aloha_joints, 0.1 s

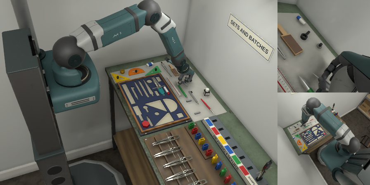R joints -10 72 80 -1 1, 665 125 840, -14 -2 -99, 98 17 -14, 0, tips 17 35 106, 19 56 108, 7 44 68. Torso joints 808. Base. Camera -34 -840 1893, 29 66 -70, 93 -38 3
[-0.179, 1.262, 1.395, -0.025, 0.009, 0.00, 0.017, 0.035, 0.106, 0.019, 0.056, 0.108, 0.007, 0.044, 0.068, 0.808, 0.000, 0.000, 0.000]

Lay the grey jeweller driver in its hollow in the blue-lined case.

[-0.164, 1.174, 1.560, -0.115, -0.009, 0.00, 0.019, 0.042, 0.103, 0.020, 0.049, 0.104, 0.007, 0.044, 0.066, 0.808, 0.000, 0.000, -0.001]
